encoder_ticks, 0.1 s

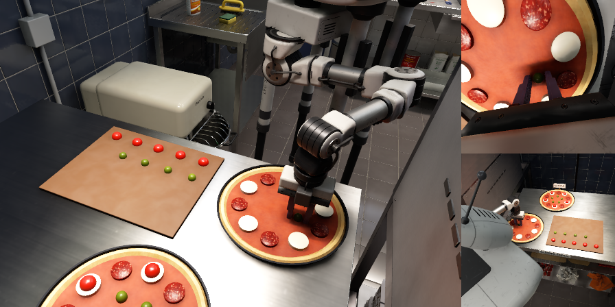R joints -104 99 87 106 80 90 148, 553 370 26, 0 0 -100, -49 87 0, 28. Torso joints 599. Base. Camera 1020 640 614, -52 -58 -63, -76 64 4
869,3178,3034,3256,2960,3076,3728,28,599,0,0,2048

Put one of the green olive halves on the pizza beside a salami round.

877,3199,3008,3257,2934,3094,3714,32,599,0,0,2048
